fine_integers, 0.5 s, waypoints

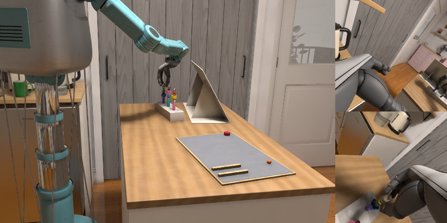R 446 -409 156, 0 0 -100, 53 85 0, 22, tips 15 28 125, 24 65 125, 6 66 125. L 326 252 299, -8 -92 -37, -99 4 12, 96, tips 15 12 123, 21 -106 124, 4 -106 125. Base. Camera -1132 -957 463, 91 31 -27, 32 -95 2
44569,-40871,15589,8598,30214,-9,2217,1515,2826,12467,2390,6503,12518,636,6583,12507,32574,25227,29867,14844,-14258,8709,9600,1516,1198,12310,2120,-10565,12424,410,-10618,12530,0,0,0

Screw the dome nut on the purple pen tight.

44564,-40877,15667,9403,29965,-16,568,1522,3713,12475,2392,5689,12524,636,5700,12515,32566,25226,29869,14847,-14261,8706,9600,1513,1192,12311,2122,-10561,12426,410,-10614,12531,0,-2,0
